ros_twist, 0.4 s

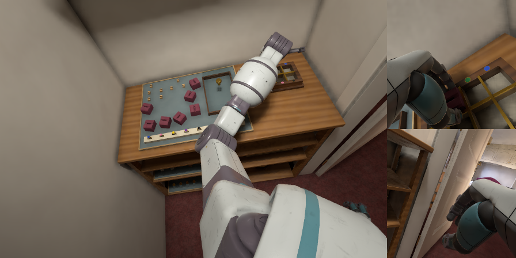R 428 -70 624, 56 13 -82, 83 -17 53, 30, tips 21 33 154, 30 83 155, 6 83 154. L 864 445 861, 3 1 -100, -82 -57 -3, 43, tips 21 -25 153, 29 -89 154, 6 -89 154. Base. Camera 61 249 1604, 38 40 -83, 51 -84 -18

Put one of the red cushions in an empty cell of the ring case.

right_twist: {linear: {x: 0.000, y: 0.000, z: 0.000}, angular: {x: 0.00, y: 0.00, z: 0.00}}
right_gripper: {position: 0.030}
right_thumb: {thumb_x: 0.000, thumb_y: 0.000, thumb_z: 0.000}
right_index: {index_x: 0.000, index_y: 0.000, index_z: 0.000}
right_middle: {middle_x: 0.000, middle_y: 0.000, middle_z: 0.000}
left_twist: {linear: {x: 0.000, y: 0.000, z: -0.001}, angular: {x: 0.00, y: 0.00, z: -0.02}}
left_gripper: {position: 0.045}
left_thumb: {thumb_x: -0.003, thumb_y: 0.047, thumb_z: 0.008}
left_index: {index_x: -0.001, index_y: -0.029, index_z: 0.005}
left_middle: {middle_x: -0.001, middle_y: -0.019, middle_z: 0.005}
cmd_vel: {linear: {x: 0.000, y: 0.000}, angular: {z: 0.000}}
